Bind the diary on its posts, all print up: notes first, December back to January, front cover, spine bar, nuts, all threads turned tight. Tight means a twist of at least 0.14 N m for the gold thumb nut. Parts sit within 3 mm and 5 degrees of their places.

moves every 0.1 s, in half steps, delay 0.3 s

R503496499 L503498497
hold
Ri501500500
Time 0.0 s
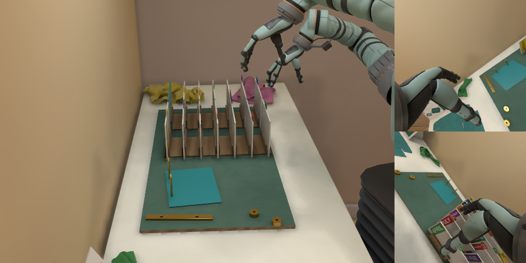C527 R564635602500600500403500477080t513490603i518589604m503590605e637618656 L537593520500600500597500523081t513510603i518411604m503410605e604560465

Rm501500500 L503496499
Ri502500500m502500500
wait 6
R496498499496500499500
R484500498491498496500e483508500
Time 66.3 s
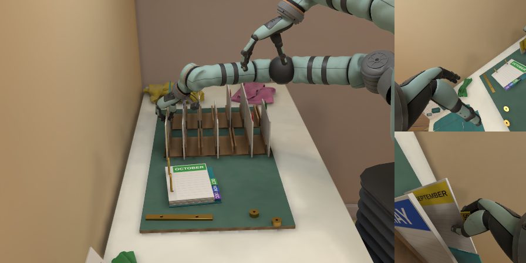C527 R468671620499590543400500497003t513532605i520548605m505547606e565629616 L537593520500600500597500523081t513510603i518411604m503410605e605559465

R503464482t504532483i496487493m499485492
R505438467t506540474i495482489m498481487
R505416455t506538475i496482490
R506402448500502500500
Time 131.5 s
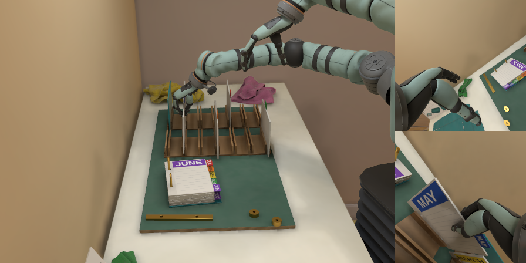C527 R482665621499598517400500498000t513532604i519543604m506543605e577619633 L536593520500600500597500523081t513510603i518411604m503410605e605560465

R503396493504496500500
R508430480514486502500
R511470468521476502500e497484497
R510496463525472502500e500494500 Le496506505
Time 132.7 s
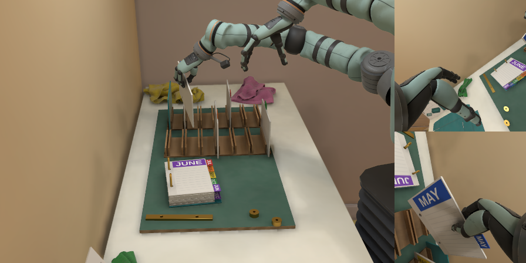C527 R485637609485587547407504463000t513533604i519544605m505542605e577609631 L537593520500600500597500523081t513510603i518411604m503410605e605560465

R512514466523472501500t503534478i496482490
R512514466523474501500
R511516468525474502500
R513516468525472502500
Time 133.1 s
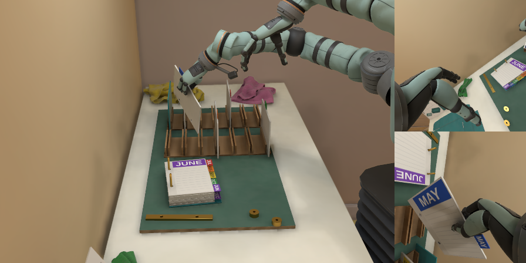C527 R487641602472576558417512445000t514533604i519544605m505542605e577611632 L537593520500600500597500523081t513510603i518411604m503410605e605560465

R513514468525472502500
R513514468525472502500
R512514470525472502500
R512514470525472502500
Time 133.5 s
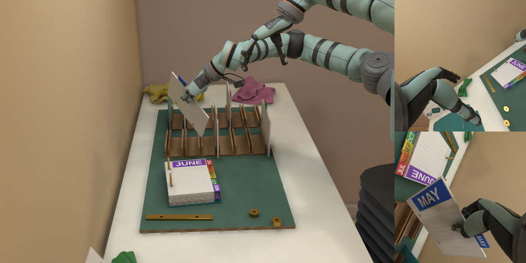C527 R488644595459564565430523432000t513533604i520544605m505542605e576613631 L537593520500600500597500523081t513510603i518411604m503410605e605560465

R512514470525474502500
R512514470525474502500
R511516472525472502500
R510514474525472502500
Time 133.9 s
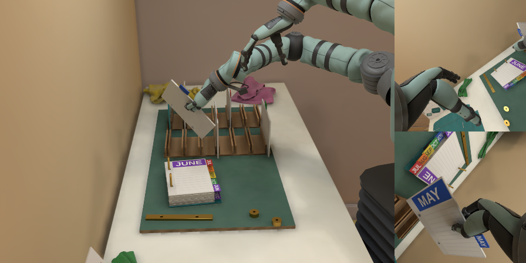C527 R490648589444551565445536425000t513533604i520544605m505542605e575615631 L537593520500600500597500523081t513510603i518411604m503410605e605560466

R510514474525472502500t503534479i496483491m497479485
R510514474525472502500
R510514474525472502500
R510514474525472502500
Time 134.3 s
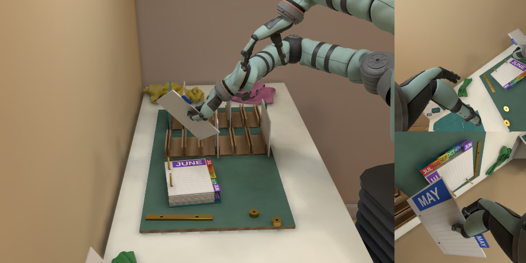C527 R491652583430538561460550423000t513533604i520544605m505542605e574617630 L537593520500600500597500523081t513510603i518411604m503410605e604560466

R510516474525472502500
R509514478525472502500
R509512478525472502500
R509514478525474503500
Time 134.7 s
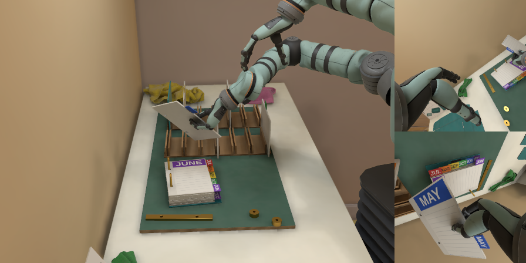C527 R492655577417526550476565428000t513533604i519544605m505542605e574618630 L537593520500600500597500523081t513510603i518411604m503410605e604560466

R509514478525474503500t502534480i496482491
R510514480525472502500
R510512480525472502500
R508512480525472502500
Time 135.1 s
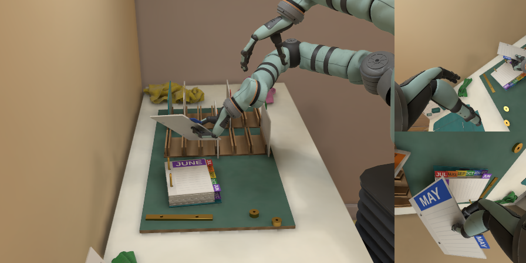C527 R494659571408516536489577438000t513533604i519544605m505542605e573620629 L537593520500600500597500523081t513510603i518411604m503410605e604560466

R507514481525472502500t502534479i496484491
R507512481525472502500
R507512483525472502500
R506512485525474502500
